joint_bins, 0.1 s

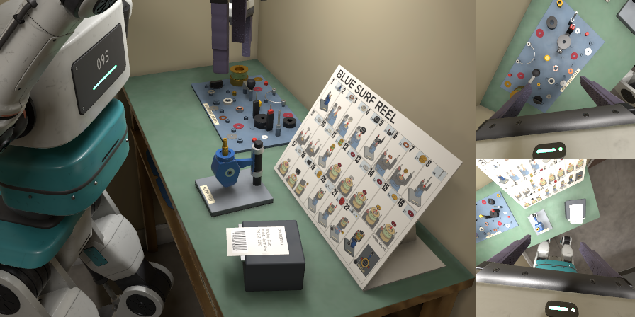R joints 139 1 -99 70 139 -99 70, 370 45 405, 0 0 -100, 0 -100 0, 128. L joints 79 108 -72 107 98 -96 -14, 275 548 163, 1 -5 -100, -25 -97 5, 128. Torso joints 323. Base. Camera 552 -786 757, -16 81 -56, 98 20 1

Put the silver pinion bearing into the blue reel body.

128 128 128 128 128 128 128 255 140 124 116 130 122 128 125 255 128 128 128 128
